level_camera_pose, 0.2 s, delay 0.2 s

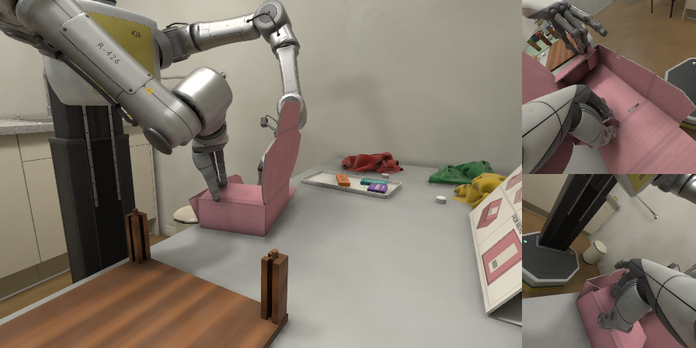R -102 187 614, 16 98 16, -24 -11 96, 73, tips 14 21 134, 27 144 116, 6 77 134, -12 80 131. L 29 247 800, 4 97 24, 47 -23 85, 0, tips 18 -47 131, 25 -63 133, 6 -61 130, -18 -118 128. Base. Camera 1037, 0 24 97, 100 -1 0
R475547403516598516476489596073t500500500i500500500m500500500r500500500 L507562450504597524547477585000t500500500i500500500m500500500r500500500 B500500500

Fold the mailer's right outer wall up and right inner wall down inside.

R474546403533594507467505594073m500502501 L507563451503596527547475584000t503485493i499505499m500504498r502501501
